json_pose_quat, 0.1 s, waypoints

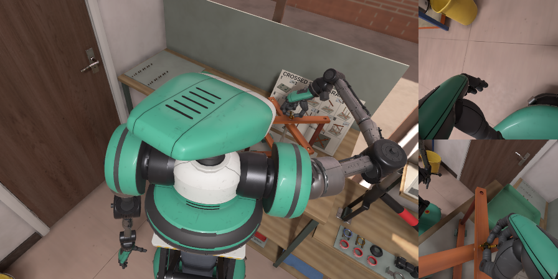R 438 -300 1132, -11 -6 -99, 26 96 -8, 4, tips 17 32 107, 18 59 109, 6 44 63, -10 42 56, -22 42 51. L -5 332 445, 5 -47 -88, 40 -80 45, 96, tips 15 12 123, 21 -106 124, 4 -106 125, -13 -107 122, -28 -104 102. Base. Camera -362 -20 1829, 66 4 -75, 13 -99 6
{"right": {"position": [0.438, -0.300, 1.132], "rotation": [0.052, -0.133, -0.989, 0.036], "gripper": 0.004, "thumb": [0.017, 0.032, 0.107], "index": [0.018, 0.059, 0.109], "middle": [0.006, 0.044, 0.063], "ring": [-0.010, 0.042, 0.056], "little": [-0.022, 0.042, 0.051]}, "left": {"position": [-0.005, 0.332, 0.445], "rotation": [0.243, 0.948, 0.205, -0.025], "gripper": 0.096, "thumb": [0.015, 0.012, 0.123], "index": [0.021, -0.106, 0.124], "middle": [0.004, -0.106, 0.125], "ring": [-0.013, -0.107, 0.122], "little": [-0.028, -0.104, 0.102]}, "base": [0.000, 0.000, 0.000]}

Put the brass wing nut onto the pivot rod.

{"right": {"position": [0.439, -0.303, 1.132], "rotation": [0.053, -0.248, -0.967, 0.029], "gripper": 0.000, "thumb": [0.019, 0.041, 0.102], "index": [0.020, 0.048, 0.103]}, "left": {"rotation": [0.243, 0.948, 0.204, -0.024]}}
